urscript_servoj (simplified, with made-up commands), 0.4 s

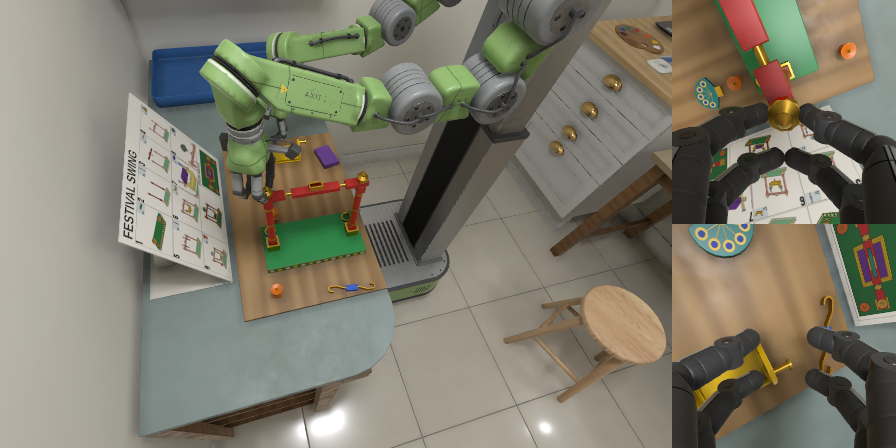R joints -15 -28 80 42 26 -89 62, 535 -74 118, 33 9 -94, 89 -37 28, 34, tips 18 -25 146, 18 25 147, -18 25 146, -18 -25 146. L joints 3 10 69 34 60 -149 -57, 577 223 261, 0 1 -100, 42 91 0, 19, tips 19 17 147, 18 -18 147, -18 -7 143, -18 9 143. Torso joints 805. Base. Camera 579 673 813, -21 -51 -84, -96 27 8
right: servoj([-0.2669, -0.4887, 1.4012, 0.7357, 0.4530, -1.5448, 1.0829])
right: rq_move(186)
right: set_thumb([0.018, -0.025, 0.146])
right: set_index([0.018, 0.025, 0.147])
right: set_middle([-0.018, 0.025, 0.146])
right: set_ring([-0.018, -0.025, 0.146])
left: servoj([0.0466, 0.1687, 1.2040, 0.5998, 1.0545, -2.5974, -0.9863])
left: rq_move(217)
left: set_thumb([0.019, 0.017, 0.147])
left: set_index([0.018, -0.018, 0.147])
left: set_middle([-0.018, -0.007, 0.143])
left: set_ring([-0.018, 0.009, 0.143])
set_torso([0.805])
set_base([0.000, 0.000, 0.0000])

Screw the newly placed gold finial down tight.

right: servoj([-0.2668, -0.4740, 1.3548, 0.7947, 0.4667, -1.5788, 1.0965])
right: rq_move(187)
right: set_index([0.018, 0.025, 0.146])
right: set_middle([-0.018, 0.024, 0.146])
right: set_ring([-0.018, -0.024, 0.146])
left: servoj([0.0293, 0.0880, 1.3035, 0.5835, 1.0503, -2.5915, -1.9097])
left: rq_move(247)
left: set_thumb([0.019, 0.008, 0.144])
left: set_index([0.018, -0.007, 0.143])
left: set_middle([-0.018, -0.008, 0.143])
set_torso([0.803])
set_base([0.000, 0.000, -0.0002])
